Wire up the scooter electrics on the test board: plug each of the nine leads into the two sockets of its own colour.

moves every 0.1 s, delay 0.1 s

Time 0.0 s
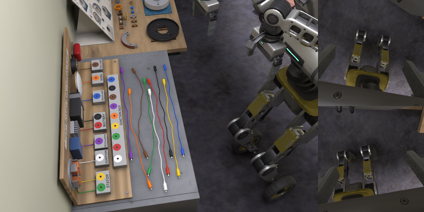C553 R539716512500600500459500591110e572679574 L581707450500600500459500591110e640669411

hold
B505500499
B517500497
B533500495
B546500493
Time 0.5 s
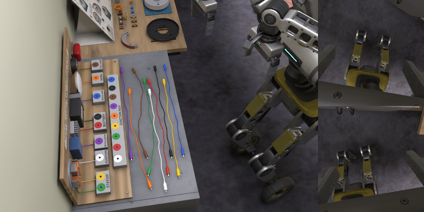C553 R536716511500600500459500591110e570679573 L577707448500600500459500591110e637669410

B552500492
B551499493
B544499494
B531500495
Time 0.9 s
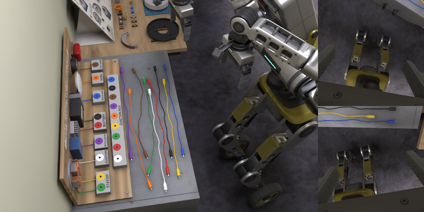C553 R515716505500600500461500592110e552679566 L555707441500600500461500592110e615669402

B515500497
B509500494
B518500483
B533499471
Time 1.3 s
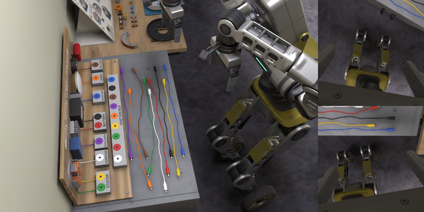C553 R508716504500600500463500593110e544679564 L547707439500600500463500593110e605669398

B544499463
L497501500 B545499463
R501500501 B536499471
R502499501 B519499484
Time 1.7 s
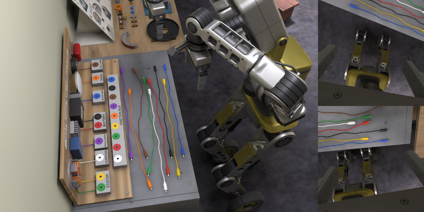C553 R493716510500600500473500596110e536679565 L524707441500600500473500596110e580669395

hold
hold
R502499499
hold
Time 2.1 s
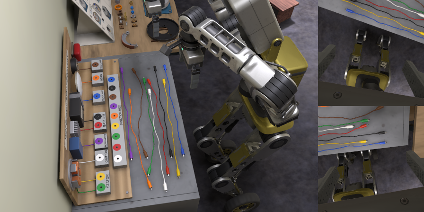C553 R491716511500600500475500597110e534679566 L522707442500600500475500597110e573668394

hold
hold
hold
hold
R500499500 L500499500
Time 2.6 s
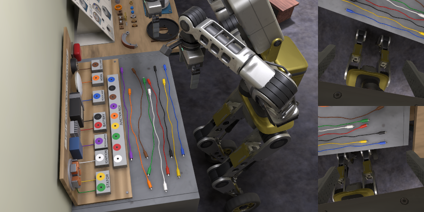C553 R491716511500600500475500597110e534679566 L522707442500600500475500597110e573669394

R500495500e500495500 L500495500e500495500
R500487500e500487500 L500487500e500487500
R500480500e500481500 L500480500e500481500
R500475500e500479499 L500475500e500479501
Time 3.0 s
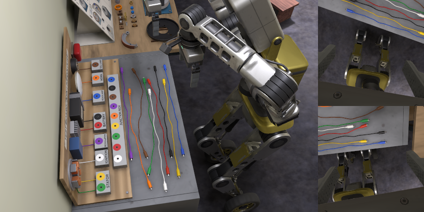C553 R491713511500600500475500597110e534676566 L522704442500600500475500597110e573666394

R500475500e500479499 L500475500e500479501
R500479500e500479500 L500478500e500479501
R500481500e500479500 L500481500e500480500
R500481500e500480500 L500481500e500480500
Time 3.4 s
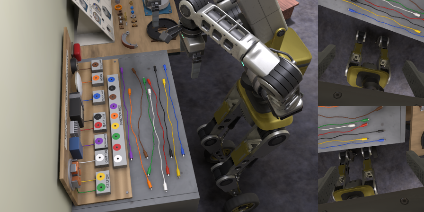C553 R491703511500600500475500597110e534667566 L522693442500600500475500597110e573656395

R500482500e500481501 L500482500e500481499
R500486500e500482502 L500487500e500481498
Re500489502 L500494500e500489498
L500499500
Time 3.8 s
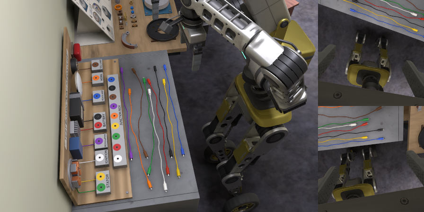C553 R491695511500600500475500597110e534658566 L522686442500600500475500597110e573648395

hold
hold
hold
hold
L500500501501500500500
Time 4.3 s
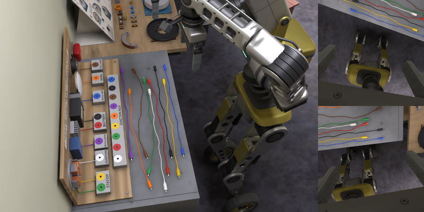C553 R491695511500600500475500597110e534657566 L522686442500600500475500597110e573647394

L500501505503500500500
L500503510505500499500
L501504515508501499500
L502504521512501498500
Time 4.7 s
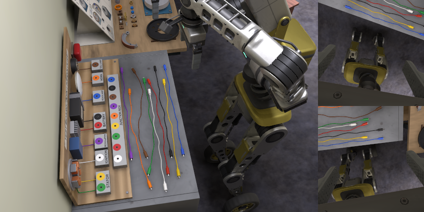C553 R491695511500600500475500597110e534657566 L522687446501600508475493597110e572648393

L503502526515500497500
L504501530518499496500
L505498535521498495500
L507494538523498494500e493509491
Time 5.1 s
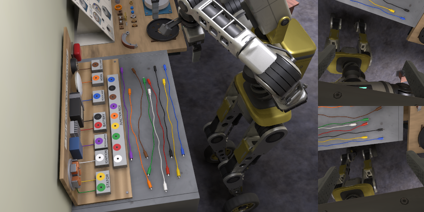C553 R491695511500600500475500597110e534657566 L523687458505595530474472592110e569651391

L509488539525496492500
L510482540528494490500
L509475538530493487500
R500500500 L508467534531492484500
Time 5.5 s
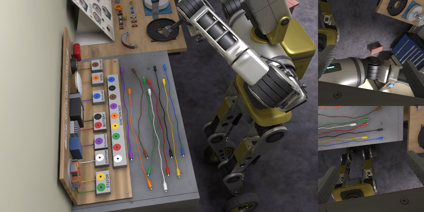C553 R491695511500600500475500597110e534657566 L527681475513575565462443573110e566655386

L506460530532490481500
L502454523532489478500
L496450514532488475500
L488449505532486471500
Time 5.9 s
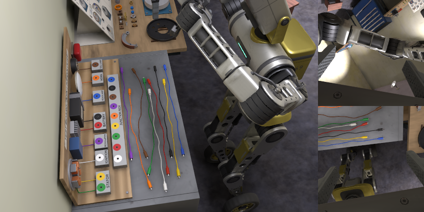C553 R491695511500600500475500597110e534657566 L529663487516530594434433533110e561664380

L480451496530485468500
L472455487529485466500
L464463480527485464500
L456473475525484463500
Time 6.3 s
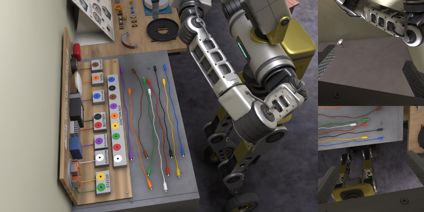C553 R491695511500600500475500597110e534657566 L518642484496482598405469490110e558674373

L450485472522483462500
L447498469519483461500
L447512469516483461500e500510495
L448525470512482460500e499508497
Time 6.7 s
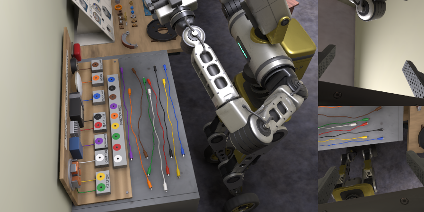C553 R491695511500600500475500597110e534657566 L494639469450468580416541464110e557683369

L450538473509482460500
L456549476506482460500
L462559477503482459500e496496505
L469567478499481458500
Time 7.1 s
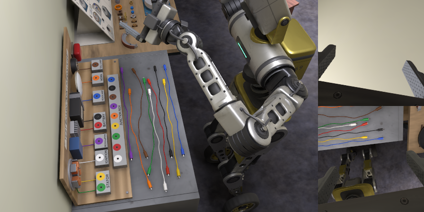C553 R491695511500600500475500597110e534657566 L476656459422496562460580455110e556684369

L477575479496480458500
L486578478493479458500e493484516
L494577474490477459500e494478521
L503569468488475462500e494477523
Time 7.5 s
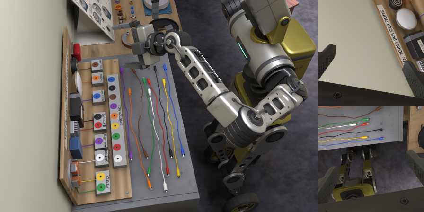C553 R491695511500600500475500597110e534657566 L467689449422552535530580448110e553680374

L510556464487475467500e495477524
L514542463487475472500e496478525
L518529463487476476500e498480524
L520518464487477479500e499481523
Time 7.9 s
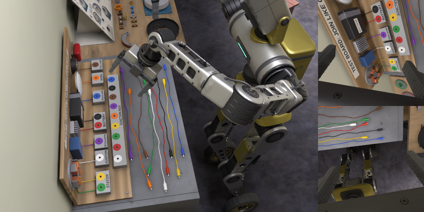C553 R491695511500600500475500597110e534657566 L472712434450587497580544458110e551670384

L521509466488477482500e500483523
L521502469489478485500e501485521
L521497474490481488500e502487519
L519493478491483490500e503488517
